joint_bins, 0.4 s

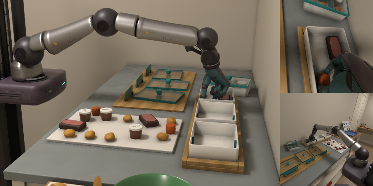R joints 5 69 12 29 3 70 -50, 751 12 890, -22 -24 -94, 65 69 -33, 16, tips 15 25 124, 15 68 125, 6 44 68, -10 41 61, -21 40 54. Torso joints 631. Base. Camera 793 -1303 1322, -21 93 -30, 98 22 0

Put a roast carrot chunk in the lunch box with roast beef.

127 127 128 117 128 140 130 51 128 126 128 128 130 128 128 128 130 128 128 130 128 128 128 128 128 128 128
